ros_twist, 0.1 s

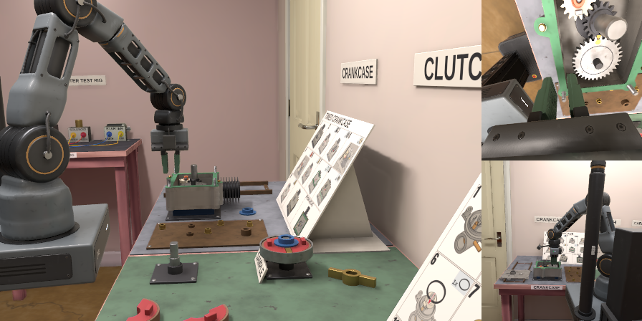R 343 246 124, 0 0 -100, 100 -9 0, 19. Base. Camera 315 -974 354, 17 97 -17, 98 -18 -2

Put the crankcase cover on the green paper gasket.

twist: {linear: {x: 0.031, y: 0.132, z: 0.067}, angular: {x: 0.01, y: -0.01, z: 0.75}}
gripper: {position: 0.052}
cmd_vel: {linear: {x: 0.000, y: 0.000}, angular: {z: 0.00}}
